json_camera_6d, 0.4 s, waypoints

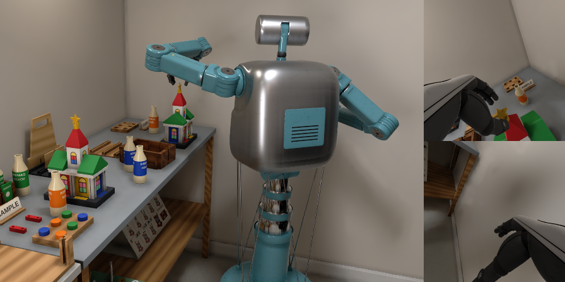R 516 29 2118, -1 97 23, -37 -21 90, 96, tips 15 -12 123, 21 106 124, 4 106 125. L -154 -283 2016, -7 85 52, 97 17 -14, 45, tips 15 -17 124, 21 -77 125, 4 -76 126. Base. Camera 664, 4 -95 -31
{"right": {"position": [0.516, 0.029, 2.118], "rotation": [-0.928, 0.078, -0.363, -0.371, -0.214, 0.904], "gripper": 0.096, "thumb": [0.015, -0.012, 0.123], "index": [0.021, 0.106, 0.124], "middle": [0.004, 0.106, 0.125]}, "left": {"position": [-0.154, -0.283, 2.016], "rotation": [0.211, -0.496, 0.842, 0.975, 0.169, -0.144], "gripper": 0.045, "thumb": [0.015, -0.017, 0.124], "index": [0.021, -0.077, 0.125], "middle": [0.004, -0.076, 0.126]}, "base": [0.000, 0.000, 0.000]}

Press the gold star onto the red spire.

{"right": {"position": [0.516, 0.029, 2.118], "rotation": [-0.928, 0.078, -0.363, -0.371, -0.214, 0.903], "gripper": 0.096, "thumb": [0.015, -0.012, 0.123], "index": [0.021, 0.106, 0.124], "middle": [0.004, 0.106, 0.125]}, "left": {"position": [-0.131, -0.312, 1.965], "rotation": [0.211, -0.496, 0.842, 0.975, 0.169, -0.145], "gripper": 0.045, "thumb": [0.016, -0.016, 0.124], "index": [0.021, -0.076, 0.125], "middle": [0.004, -0.077, 0.126]}, "base": [0.000, 0.000, 0.000]}
